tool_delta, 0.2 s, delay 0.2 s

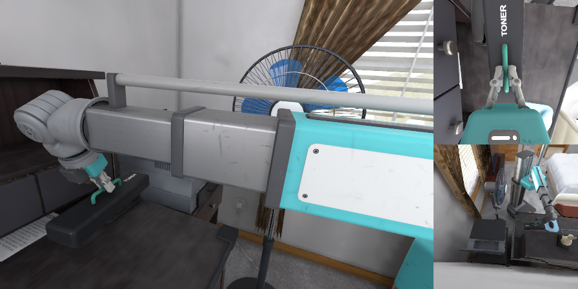R -237 254 406, 12 89 43, 96 -1 -26, 7. Camera 437, 2 31 95, 100 -7 0

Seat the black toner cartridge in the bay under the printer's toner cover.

R512501474500498500493
